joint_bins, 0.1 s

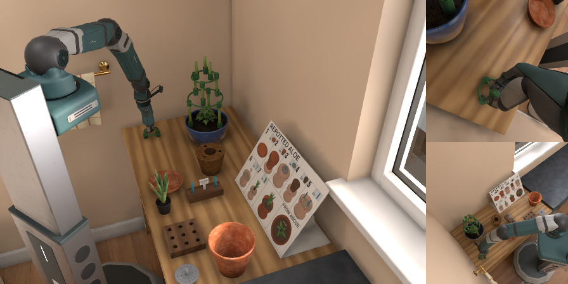R joints -18 94 60 25 154, 591 176 67, 44 42 -80, -57 -55 -60, 21, tips 15 29 124, 21 65 125, 4 65 125. Torso joints 926. Base. Camera -568 -1023 1164, 65 47 -60, 57 -82 -3

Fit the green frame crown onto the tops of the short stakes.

128 123 134 127 128 16 129 127 129 128 128 128 128 127 127 128 128 128 128
